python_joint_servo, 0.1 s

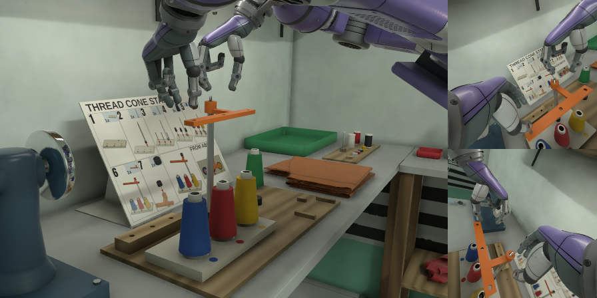R joints 125 24 -80 99 82 -69 38, 512 66 315, -6 6 -100, 75 67 0, 34, tips 15 22 124, 24 71 126, 6 72 125, -10 41 61. L joints 150 74 -110 121 89 -57 44, 480 218 297, -3 -25 -97, -98 18 -2, 35, tips 15 -22 124, 24 -72 125, 6 -72 125, -10 -40 66. Torso joints 416. Base. Camera 41 734 360, 55 -81 -21, -82 -57 1
right.servo_j([2.187, 0.417, -1.397, 1.722, 1.425, -1.205, 0.660])
right.gripper.move(0.034)
right.move_thumb(0.015, 0.022, 0.124)
right.move_index(0.024, 0.071, 0.126)
right.move_middle(0.006, 0.072, 0.125)
right.move_ring(-0.010, 0.041, 0.061)
left.servo_j([2.615, 1.300, -1.927, 2.119, 1.560, -0.993, 0.770])
left.gripper.move(0.035)
left.move_thumb(0.015, -0.022, 0.124)
left.move_index(0.024, -0.072, 0.125)
left.move_middle(0.006, -0.072, 0.125)
left.move_ring(-0.010, -0.040, 0.066)
torso.move(0.416)
base.move(0.000, 0.000, 0.000)

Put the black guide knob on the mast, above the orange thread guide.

right.servo_j([2.122, 0.539, -1.415, 1.808, 1.398, -1.164, 0.591])
right.gripper.move(0.035)
right.move_thumb(0.014, 0.022, 0.124)
right.move_index(0.023, 0.072, 0.126)
right.move_ring(-0.010, 0.040, 0.065)
left.servo_j([2.632, 1.380, -1.912, 2.263, 1.443, -1.064, 1.048])
left.move_ring(-0.010, -0.040, 0.067)
